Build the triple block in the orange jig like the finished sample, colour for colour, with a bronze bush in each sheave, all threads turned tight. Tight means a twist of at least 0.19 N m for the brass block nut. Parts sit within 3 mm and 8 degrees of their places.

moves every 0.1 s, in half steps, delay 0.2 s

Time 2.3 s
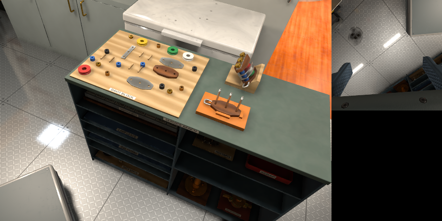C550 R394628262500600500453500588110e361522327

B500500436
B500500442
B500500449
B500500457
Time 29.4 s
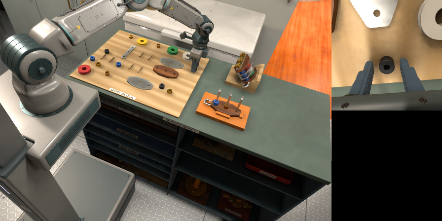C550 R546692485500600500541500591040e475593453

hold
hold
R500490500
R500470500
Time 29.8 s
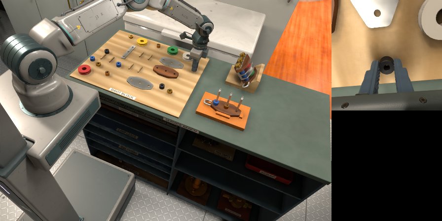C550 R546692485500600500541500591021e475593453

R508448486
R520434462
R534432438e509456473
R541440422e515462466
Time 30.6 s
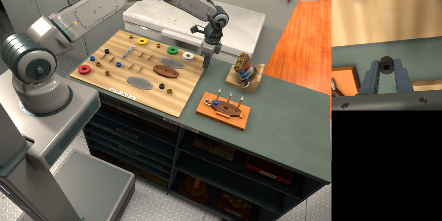C550 R557671464500600500541500591021e479579442

R547462409
R547464409
R549464409
R549466409
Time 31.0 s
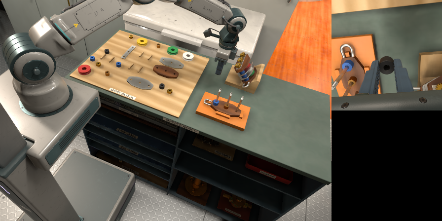C550 R566664447500600500541500591021e484577434

R549472409
R547478409
R543490417
R538504430
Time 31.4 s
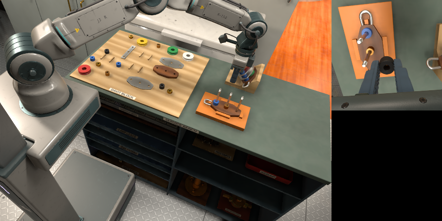C550 R578657426500600500541500591021e492580419

R527516453
R514524475
R503520492
R499510498
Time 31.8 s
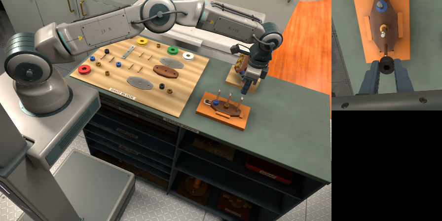C550 R584659415500600500541500591021e497587411

hold
hold
R502504499
R502508499
R502510499
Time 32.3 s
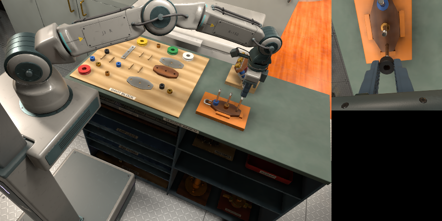C550 R584661414500600500541500591021e498587411

R500508500
R500510500
R500510500
R500508500
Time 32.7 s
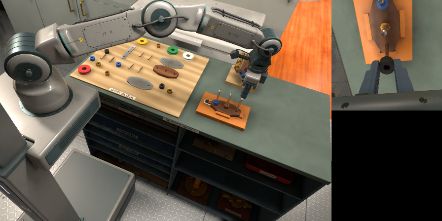C550 R584663414500600500541500591021e498589411

hold
hold
hold
R500518500
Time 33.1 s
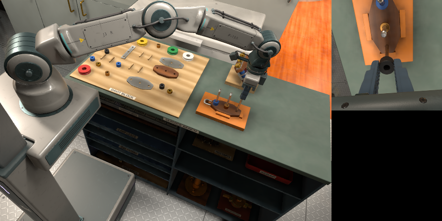C550 R585664414500600500541500591021e498589411

R500536500
R500552500
R500558500
R498562501
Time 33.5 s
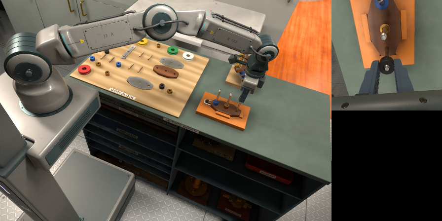C550 R585671414500600500541500591021e499593411

R500560500
R500550500
R500536500500498500512
R500518500
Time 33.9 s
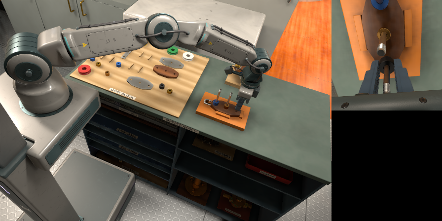C550 R584683414500600500542500591021e500600411

R500504500500500500500
R500478500
R500450500
R498420501
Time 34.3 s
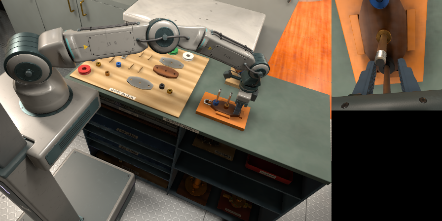C550 R585684414500600500541500591033e500600410

R497400503
R489396517e481440518
R479410536500500500540
R463442566
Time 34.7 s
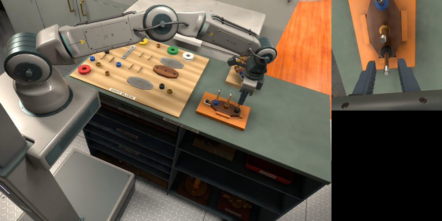C550 R584665415500600500541500591033e498589412

R447472585
R440494596
R439504598
R441510597
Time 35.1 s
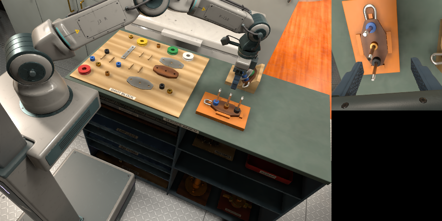C550 R574657432500600500541500591073e489576424

R441514597
R441518597
R441522597
R442524595
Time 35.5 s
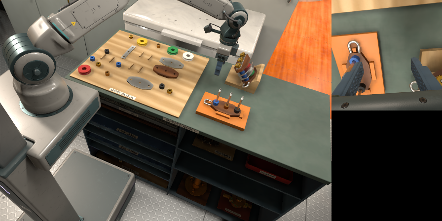C550 R561660453500600500541500591073e480572436

R442524595
R442524595
R442526595
R442528595e462520551
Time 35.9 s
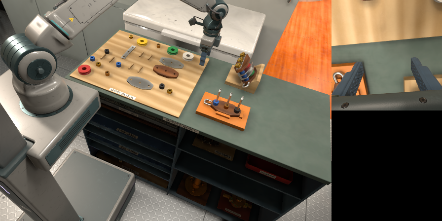C550 R548665473500600500541500591073e472572446

R443528597
R443528597
R442530595
R443534592
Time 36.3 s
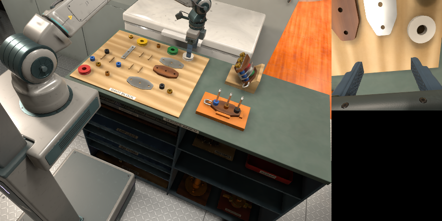C550 R535671493500600500541500591073e464577457

R445538592
R450542583
R457544572
R468538551
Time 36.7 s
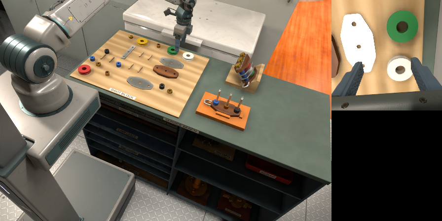C550 R524679512500600499541501591073e459587464

R480530531
R490516514
hold
hold
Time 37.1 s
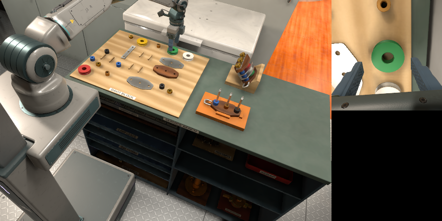C550 R519686520500600499541501591073e457594467

hold
hold
R502514499
R500528500
R500532500
